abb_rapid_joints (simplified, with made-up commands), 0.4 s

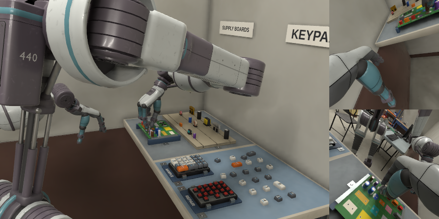R joints 85 19 -90 88 111 -86 -95, 527 82 65, -4 1 -100, -94 33 4, 0, tips 22 43 153, 25 70 155, 9 56 79. L joints -14 36 6 135 20 -64 22, 425 338 -13, 5 2 -100, -100 2 -5, 119, tips 21 14 152, 30 -130 154, 6 -130 154. Torso joints 534. Base. Camera -409 -621 528, 79 52 -32, 56 -83 2
T_ROB_R: MoveAbsJ [85.2,19.5,-89.6,88.4,111.4,-85.6,-95.1], v10, fine, tool0;
T_ROB_R: g_MoveTo 0.0;
T_ROB_R: Set_thumb [21.6,42.9,153.0];
T_ROB_R: Set_index [25.0,69.6,155.2];
T_ROB_R: Set_middle [8.8,55.8,79.0];
T_ROB_L: MoveAbsJ [-13.7,36.5,6.0,134.6,20.4,-64.5,21.9], v10, fine, tool0;
T_ROB_L: g_MoveTo 119.0;
T_ROB_L: Set_thumb [21.4,13.5,151.9];
T_ROB_L: Set_index [30.0,-129.6,153.6];
T_ROB_L: Set_middle [5.8,-130.1,154.5];
Set_torso [533.9];
Set_base [0.0,0.0,0.0];

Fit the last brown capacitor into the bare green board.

T_ROB_R: MoveAbsJ [85.0,19.4,-89.8,88.1,111.1,-85.8,-95.6], v10, fine, tool0;
T_ROB_R: g_MoveTo 0.3;
T_ROB_R: Set_thumb [22.5,52.1,150.2];
T_ROB_R: Set_index [26.3,59.9,152.1];
T_ROB_R: Set_middle [8.8,55.9,79.0];
